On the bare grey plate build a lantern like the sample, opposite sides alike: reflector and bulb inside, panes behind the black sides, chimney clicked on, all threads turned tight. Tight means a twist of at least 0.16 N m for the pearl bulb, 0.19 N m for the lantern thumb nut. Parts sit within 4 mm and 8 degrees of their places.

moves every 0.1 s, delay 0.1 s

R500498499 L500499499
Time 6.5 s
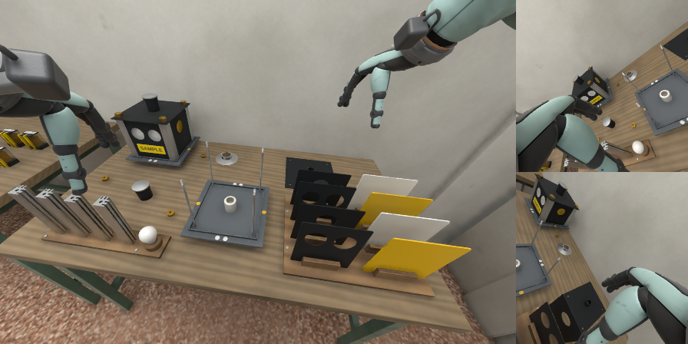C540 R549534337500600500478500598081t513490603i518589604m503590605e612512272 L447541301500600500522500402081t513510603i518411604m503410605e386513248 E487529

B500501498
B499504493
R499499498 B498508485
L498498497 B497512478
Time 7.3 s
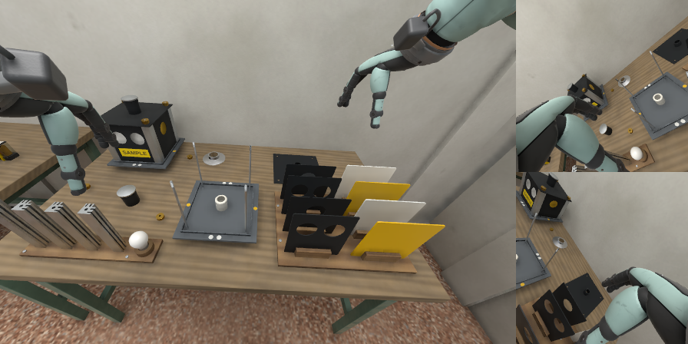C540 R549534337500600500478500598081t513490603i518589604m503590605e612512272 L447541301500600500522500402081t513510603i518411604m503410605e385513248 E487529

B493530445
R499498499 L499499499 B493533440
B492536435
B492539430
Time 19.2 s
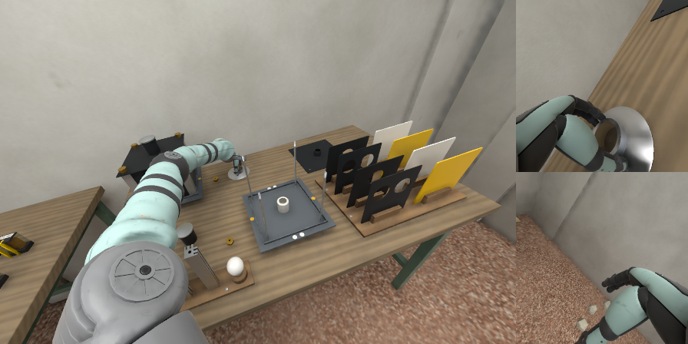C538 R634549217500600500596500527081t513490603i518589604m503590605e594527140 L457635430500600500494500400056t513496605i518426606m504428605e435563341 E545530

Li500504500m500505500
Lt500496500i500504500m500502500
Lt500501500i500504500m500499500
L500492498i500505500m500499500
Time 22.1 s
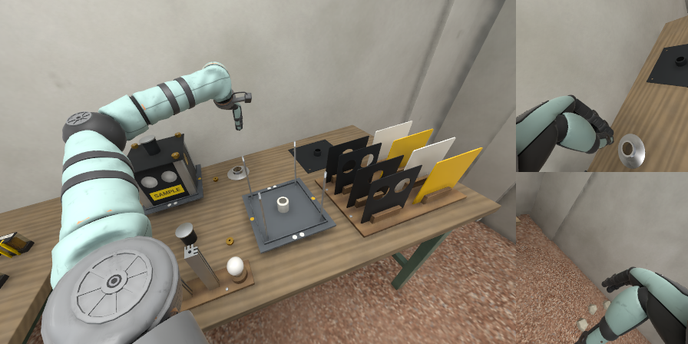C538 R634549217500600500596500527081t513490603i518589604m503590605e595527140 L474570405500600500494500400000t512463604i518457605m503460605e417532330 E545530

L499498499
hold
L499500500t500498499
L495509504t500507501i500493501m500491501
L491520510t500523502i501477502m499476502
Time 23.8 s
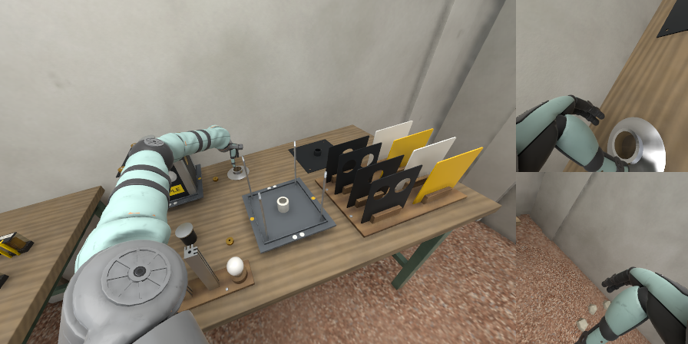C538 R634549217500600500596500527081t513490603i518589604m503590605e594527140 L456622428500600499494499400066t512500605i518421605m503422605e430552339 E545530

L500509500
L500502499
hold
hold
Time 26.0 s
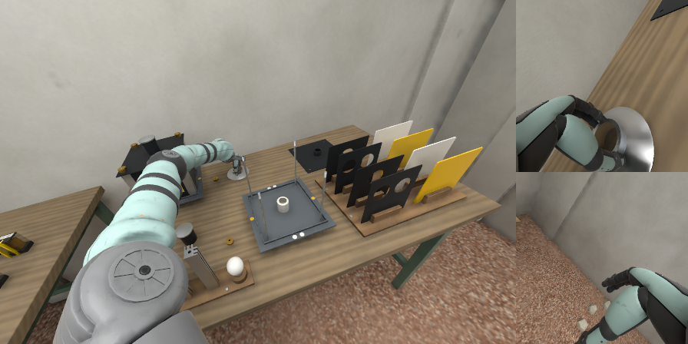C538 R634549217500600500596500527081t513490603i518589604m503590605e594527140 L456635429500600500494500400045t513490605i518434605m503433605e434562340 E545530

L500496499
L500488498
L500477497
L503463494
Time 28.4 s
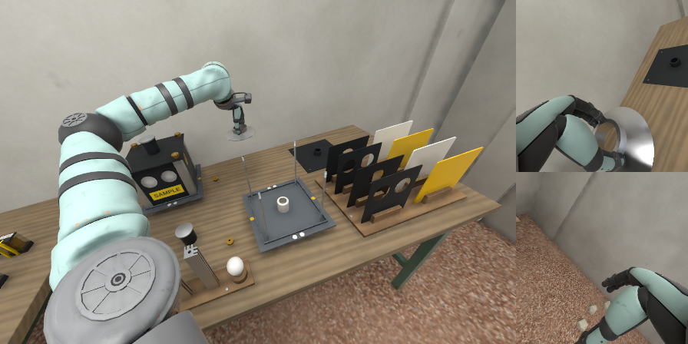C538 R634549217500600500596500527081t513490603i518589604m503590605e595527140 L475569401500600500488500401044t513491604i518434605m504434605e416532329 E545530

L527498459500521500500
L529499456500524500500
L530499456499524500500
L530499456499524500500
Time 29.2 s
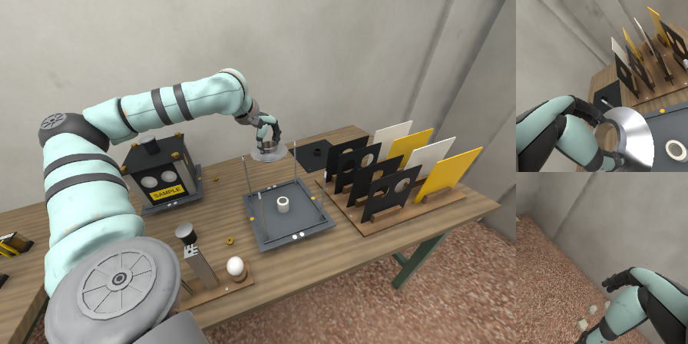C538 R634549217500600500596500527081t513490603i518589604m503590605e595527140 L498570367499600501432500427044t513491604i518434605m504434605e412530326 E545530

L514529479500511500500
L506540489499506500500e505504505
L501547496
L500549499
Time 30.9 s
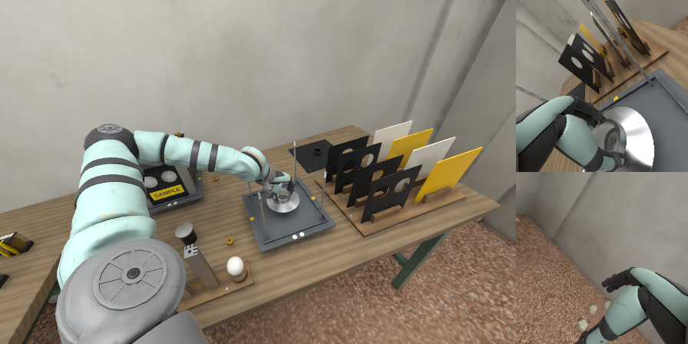C538 R634549217500600500596500527081t513490603i518589604m503590605e594527140 L505614358499600501420500440044t513491604i518434605m504434605e419540333 E545530

L499508499
L499507499
L500503499
hold
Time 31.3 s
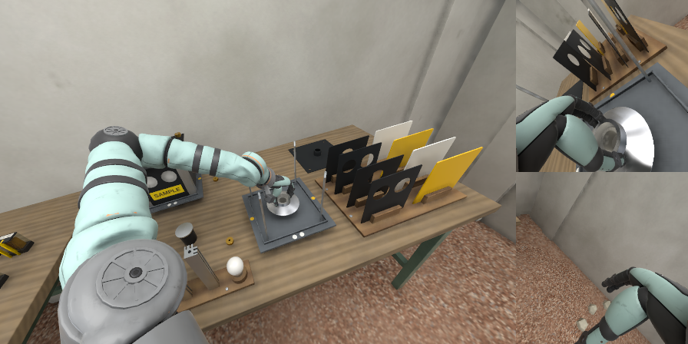C538 R634549217500600500596500527081t513490603i518589604m503590605e594527140 L505618358499600501420500440044t513491604i518434605m504434605e420541334 E545530

hold
L499505500
L499511500t500478496i500514498
L499513499
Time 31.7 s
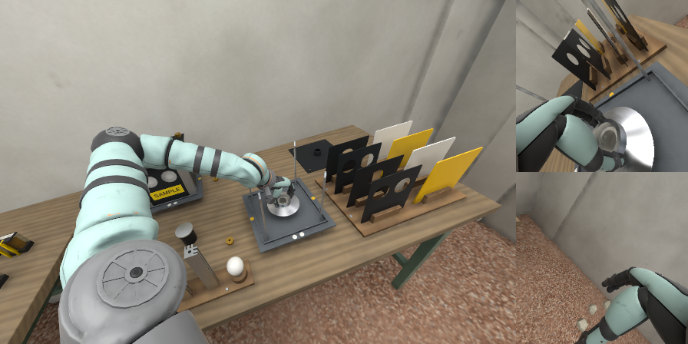C538 R634549217500600500596500527081t513490603i518589604m503590605e594527140 L505619358499600501420500440044t513491604i518434605m504434605e420542334 E545530

L500511499
L499506499
hold
hold
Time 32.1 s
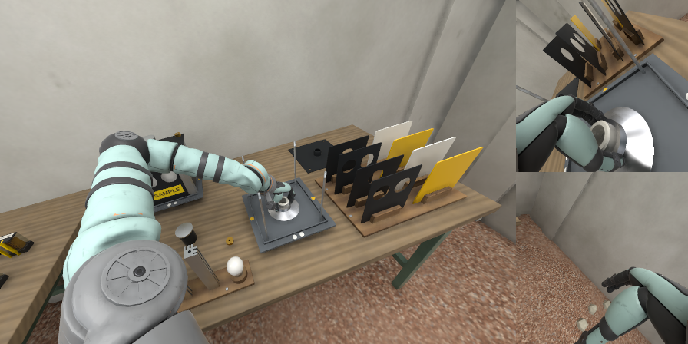C538 R634549217500600500596500527081t513490603i518589604m503590605e594527140 L505624358499600501420500440044t512491604i519435605m504434605e421545335 E545530

hold
L500499499t501489499i499507499m500505499
Lt501500500i500501500m500501500
Lt500501500i500499500m500499500
Lt500501500i500498500m500498500
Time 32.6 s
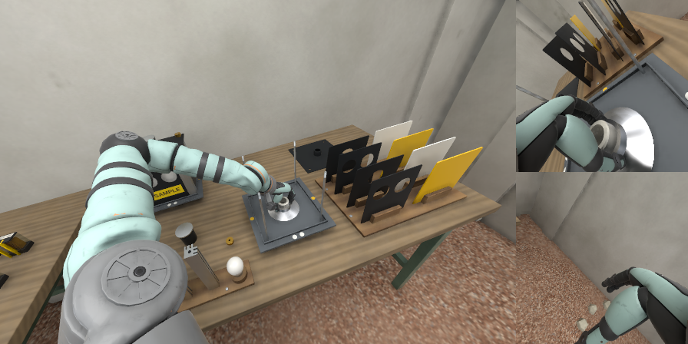C538 R634549217500600500596500527081t513490603i518589604m503590605e594527140 L505625358499600501420500440047t512493604i519434605m504433605e421545335 E545530

Lt500501500i500498500m500497500
Lt500502500i500497500m500497500
L499497500t500507500i500491500m500492500
L499495500t500505500
L500489499i499494500
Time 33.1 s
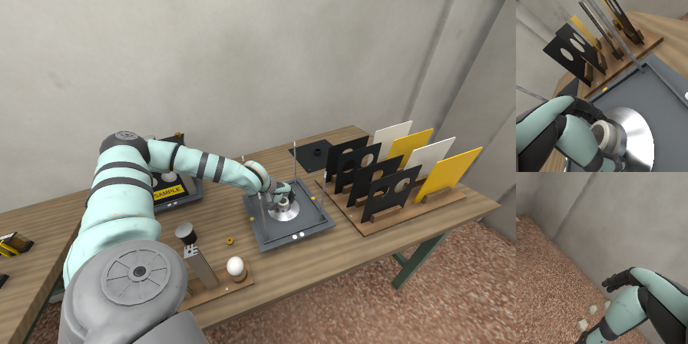C538 R634549217500600500596500527081t513490603i518589604m503590605e594527140 L505624358499600501420500440054t512495604i519429605m504429605e421545335 E545530

L500480499
L499468499t501500500
L499457499
L500451499
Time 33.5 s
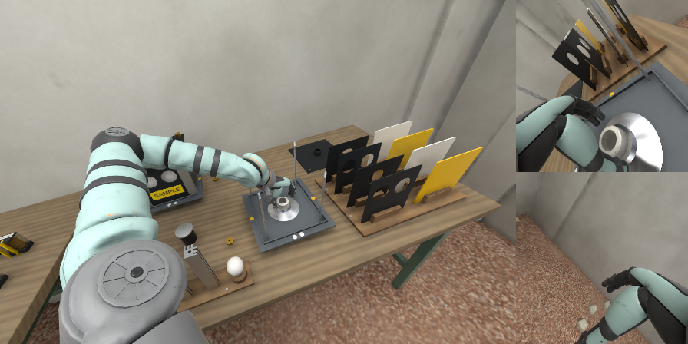C538 R634549217500600500596500527081t513490603i518589604m503590605e594527140 L505616358499600501420500440063t512499604i518423605m504424605e419541333 E545530

L500450499
L499451500
L499451500
L500453499
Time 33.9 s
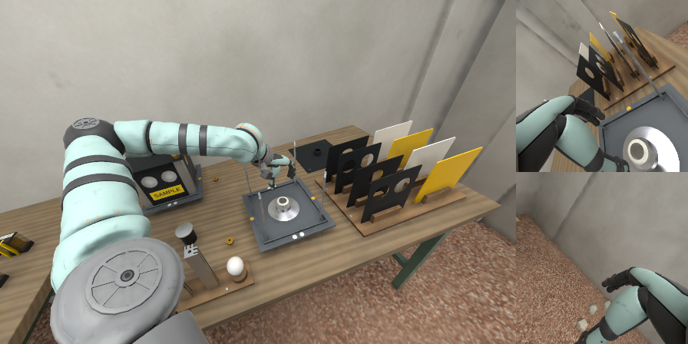C538 R634549217500600500596500527081t513490603i518589604m503590605e594527141 L505595358499600501420500440063t513499604i518423605m504424605e415534329 E545530

L500457499
L499467499
L499477499
L499488500
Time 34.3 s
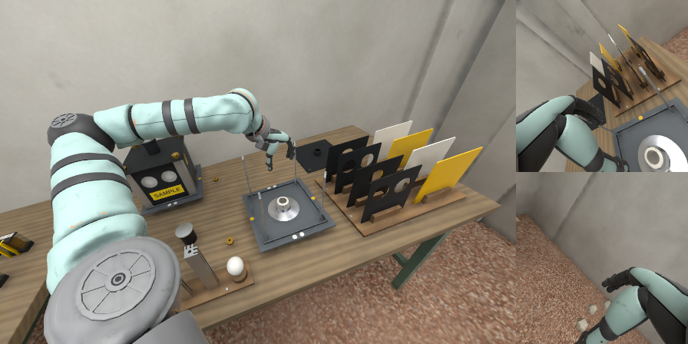C538 R634549217500600500596500527081t513490603i518589604m503590605e594527141 L505577358499600501420500441063t513499604i518423605m504424605e414531327 E545530

hold
hold
hold
hold
R499496499 L499496499
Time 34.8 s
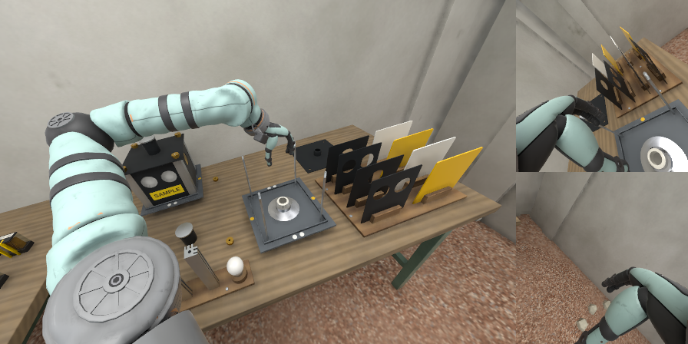C538 R634549217500600500596500527081t513490603i518589604m503590605e594527140 L505575358499600501420500440063t513499604i518423605m504424605e414530327 E545530

R498488498e498488499 L499488499501500499500e500492500
R498479497500500499500e496477498 L499479498e499484500
R497473497e496471499 L498473498e500482501
R497475498e498473501 L498475498e502485502
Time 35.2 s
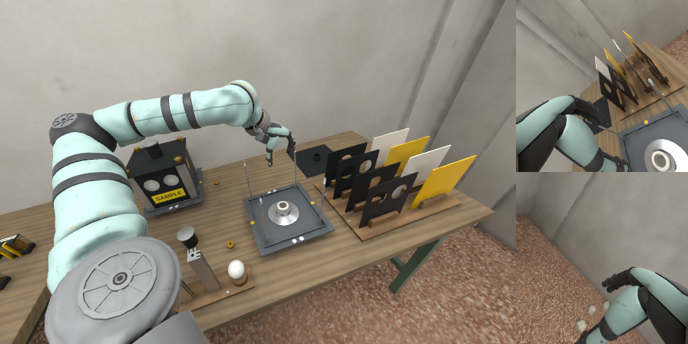C537 R636548218501600500596499527081t513490603i518589604m503590605e595528142 L507574360500600502420501441063t513499604i518423605m504424605e415532328 E545530

R499479500e499477501 L499479500e502487502
R501482501e500480501 L500482501e502488502
R501484501e500482500 L501484500e501489502
R500483500e501483500 L500483499e502489502
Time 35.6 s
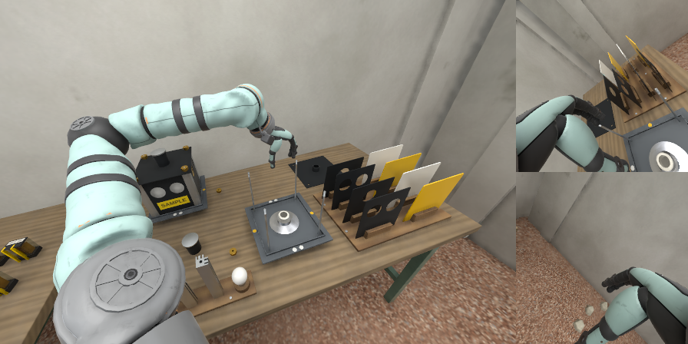C536 R639548222501600500596499527081t513490603i518589604m503590605e598527146 L511574364500600501419501441063t513499604i518423605m504424605e420535333 E545530

R500483499e503486501 L499483500e502489502
R500488499e503487501 L499487500e502490503
R500496500 L500495499500500501500
hold
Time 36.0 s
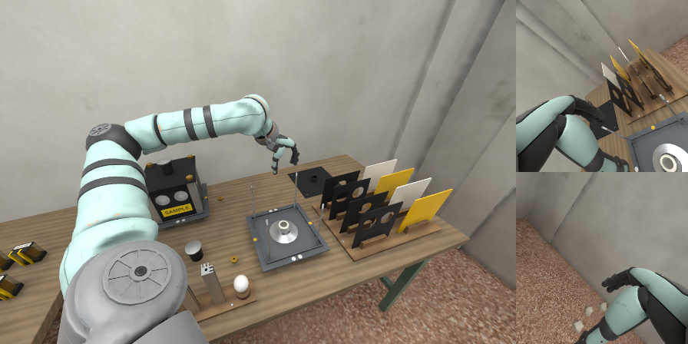C534 R643552225501600500596499526081t513490603i518589604m503590605e602530149 L515578368500600502419501441063t513499604i518423605m504424605e424540337 E545530

hold
hold
hold
hold
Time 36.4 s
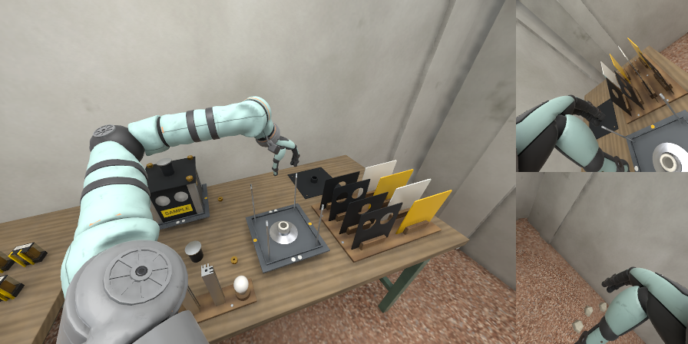C534 R643553225501600500596500527081t513490603i518589604m503590605e602530149 L515579367499600501419500441063t513499604i518423605m504424605e424540337 E545530

B501498504
B503494511
R501499499500500501500 B505490519
B506486526
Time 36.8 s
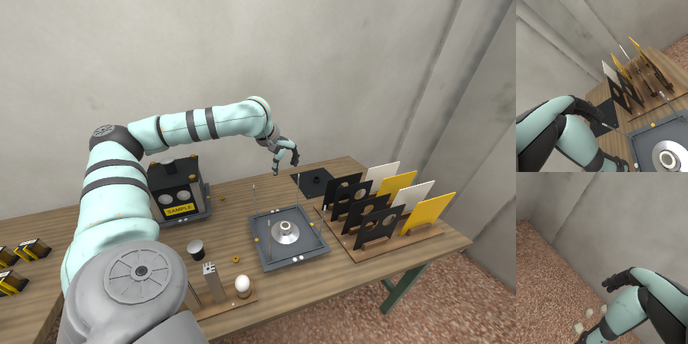C534 R643552225501600500596499526081t513490603i518589604m503590605e602530148 L515578367500600501419500441063t513499604i518423605m504424605e425540338 E545530

B508482534
B511479541
B513475548
B514472554
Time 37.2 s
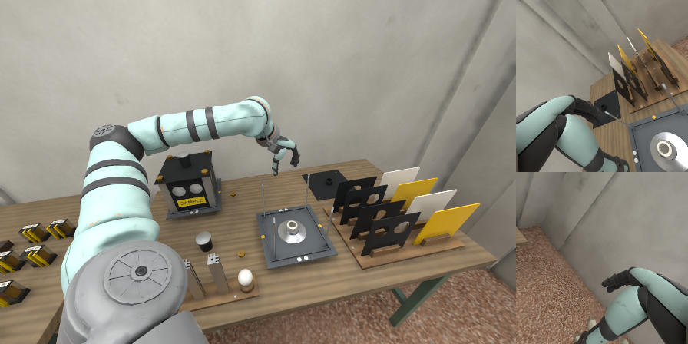C534 R643553225500600500596500526081t513490603i518589604m503590605e602530149 L515578368499600501419500441063t513499604i518423605m504424605e424540338 E545530

B516470560
B518467565
B519464569
B520462573
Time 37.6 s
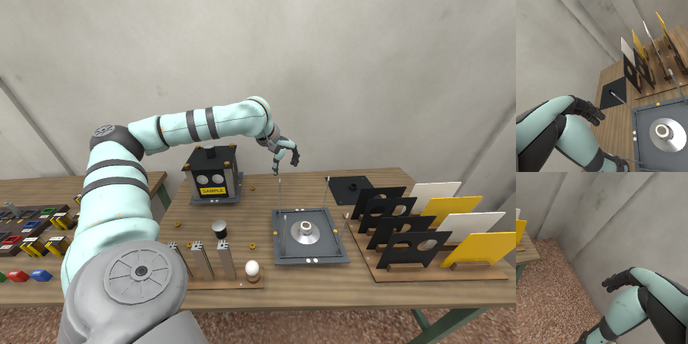C534 R643553225500600500596500527081t513490603i518589604m503590605e603530149 L515578368499600501419500441063t513499604i518423605m504424605e424540338 E545530

B521461577
B522460579
B522459581
B523459582
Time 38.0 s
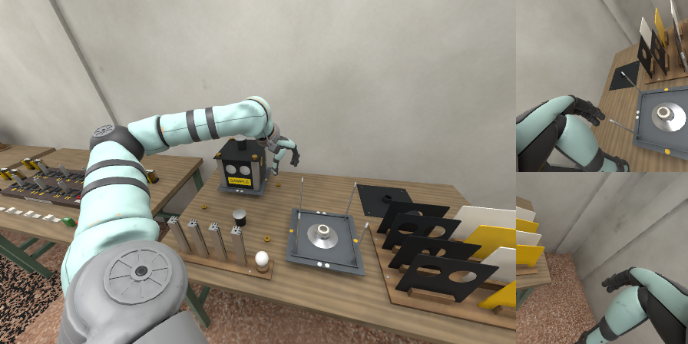C534 R643553225500600500596500526081t513490603i518589604m503590605e598530147 L515578368499600502419500441063t513499604i518423605m504424605e425540341 E545530

B523459582
B523458582
B522459581
B522460578
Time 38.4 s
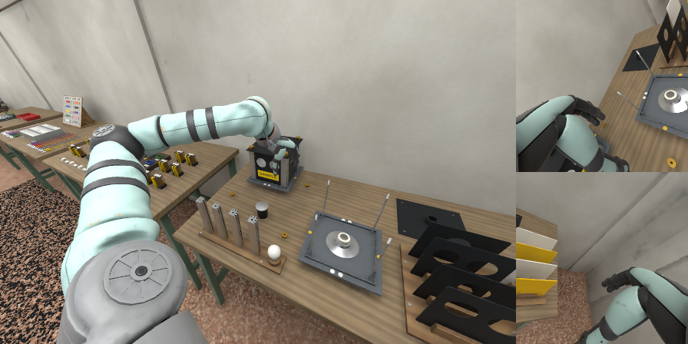C534 R643553225500600500596500526081t513490603i518589604m503590605e598530147 L515578368499600501419500441063t513499604i518423605m504424605e425540341 E545530

B521461576
B520463573
B519466568
B517468563
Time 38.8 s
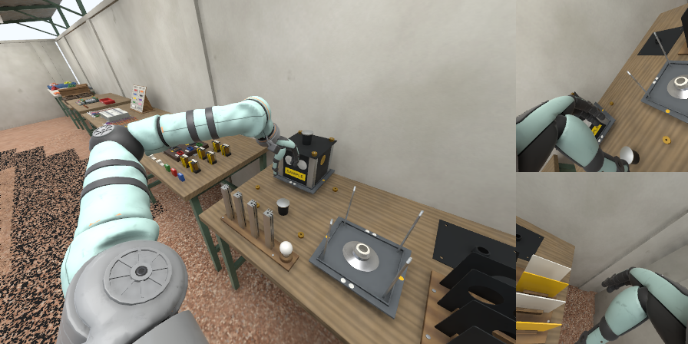C534 R643553225500600500596500527081t513490603i518589604m503590605e602530150 L515578368499600502419500441063t513499604i518423605m504424605e424540338 E545530

B515470558
B514473552
B512476546
B510480539
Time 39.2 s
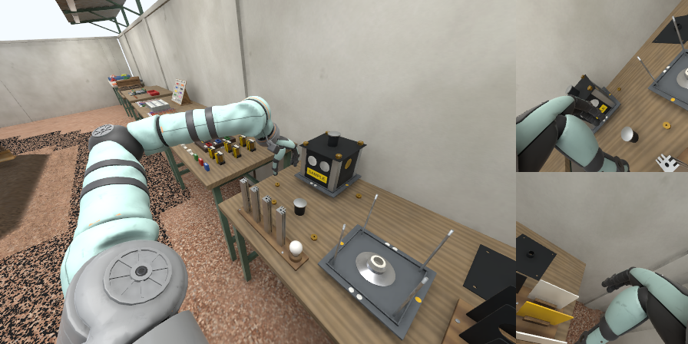C534 R643553225500600500596500526081t513490603i518589604m503590605e602530149 L515578367499600502419500441063t513499604i518423605m504424605e423540338 E545530

B508484532
B506488524
B504491516
B502495508
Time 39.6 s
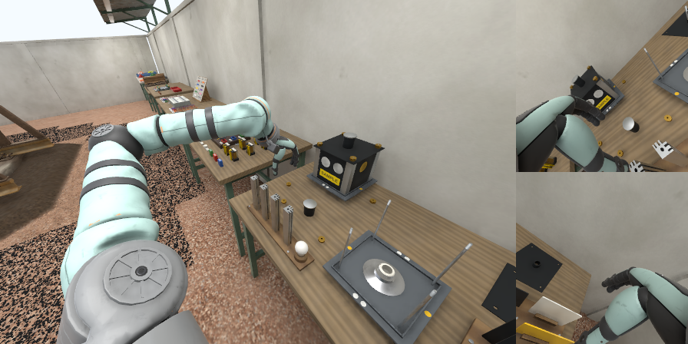C534 R643553225500600500596500527081t513490603i518589604m503590605e600530149 L515578367499600502419500441063t513499604i518423605m504424605e423540338 E545530

L498499500
hold
hold
hold
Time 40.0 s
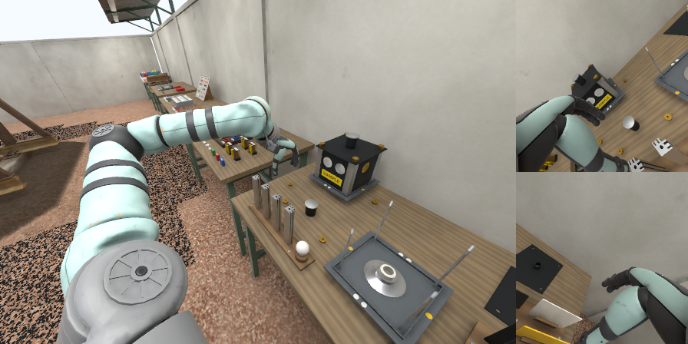C534 R643553225500600500596500527081t513490603i518589604m503590605e602530149 L515578367499600502419500441063t513499604i518423605m504424605e424540337 E545530

hold
hold
hold
hold
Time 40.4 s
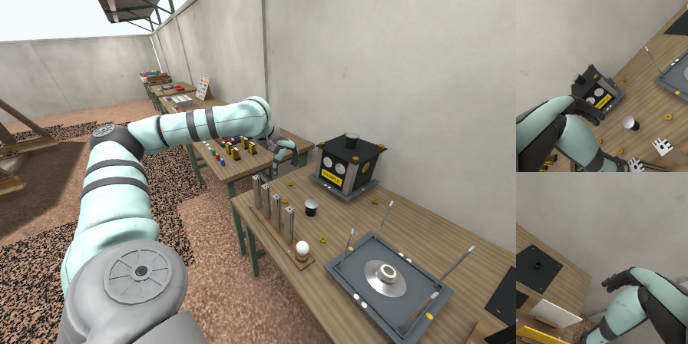C534 R643553225500600500596500527081t513490603i518589604m503590605e602530149 L515578368499600501419500441063t513499604i518423605m504424605e424540337 E545530

hold
L506503489497494503500t500498500i500501500m500501500
L514509477494487507500
L520517469491483509500
L522526466489481509500
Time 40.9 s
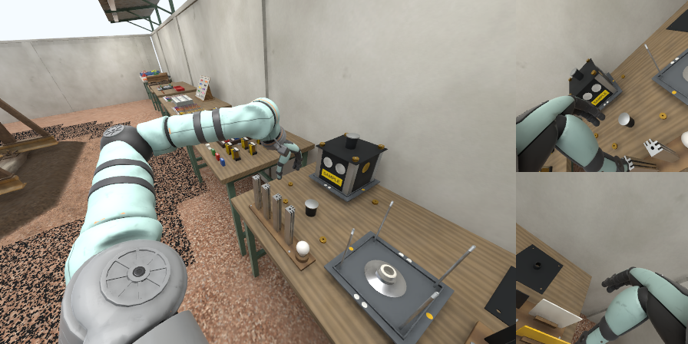C534 R643552225500600500596500526081t513490603i518589604m503590605e602530149 L518581363494600497425494434061t513498604i518424605m504424605e429541340 E545530

L519536470490483508500
L513543477492487505500
L507547484495491503500
L504550490497494502500
